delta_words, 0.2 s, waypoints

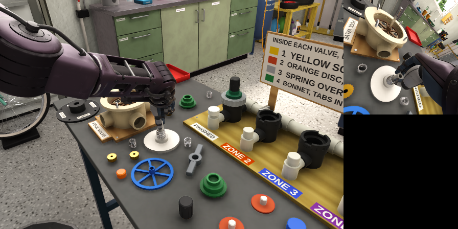R -53 405 604, 0 100 0, 0 0 100, 10, tips 12 27 104, 20 49 106, 5 51 106, -8 35 47, -18 35 42. Base. Camera 471, -2 53 85, 100 5 0

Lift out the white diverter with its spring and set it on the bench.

R up 30 tipaway 0 open 21t500491500i501512499m500509499r500499506l501498505 B500500500
